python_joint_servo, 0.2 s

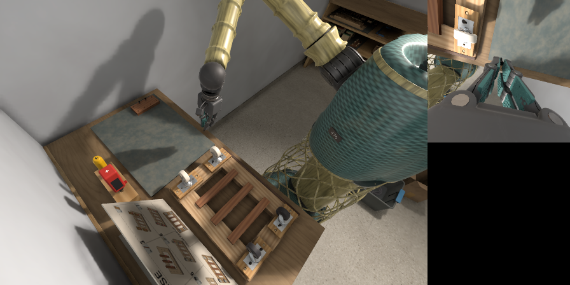R joints 133 50 43 123 -74 -66 34, 616 -246 1021, 1 -1 -100, 42 -91 1, 8. Torso joints 667. Base. Camera 821 259 1652, -25 -52 -81, -94 33 8
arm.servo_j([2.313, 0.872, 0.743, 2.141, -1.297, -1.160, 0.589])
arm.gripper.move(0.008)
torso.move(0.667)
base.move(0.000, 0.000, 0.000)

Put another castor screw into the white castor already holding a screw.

arm.servo_j([2.321, 0.816, 0.775, 2.197, -1.269, -1.136, 0.682])
arm.gripper.move(0.000)
torso.move(0.666)
